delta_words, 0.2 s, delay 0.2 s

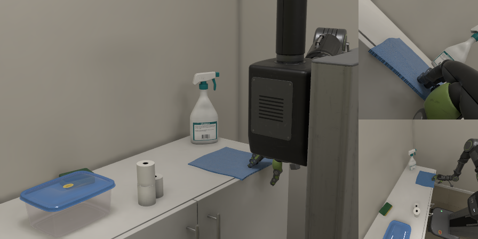R 252 614 1544, -32 90 29, -67 -43 61, 77, tips 16 3 113, 25 94 112, 7 98 114, -11 97 112, -29 94 93. Camera 607, -1 27 96, 100 3 0

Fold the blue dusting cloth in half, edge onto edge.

R right 8 up 7 near 9 tipaway 0 close 2t500500500i501503499m499495501l500501500
